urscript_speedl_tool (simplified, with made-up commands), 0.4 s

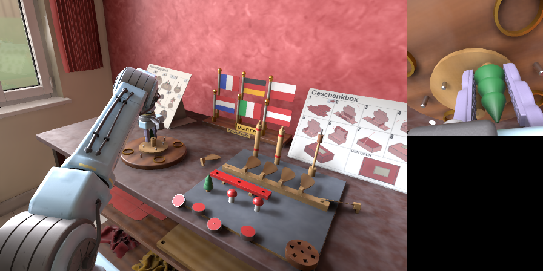R -218 446 950, 1 100 1, 55 -2 84, 30. Base. Camera 500, 1 41 91, 100 -3 0

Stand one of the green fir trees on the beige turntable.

speedl(in_tool([0.000, 0.000, -0.002, 0.00, 0.00, 0.00]), a=5)
rq_move(96)
set_base([0.000, 0.000, 0.000])
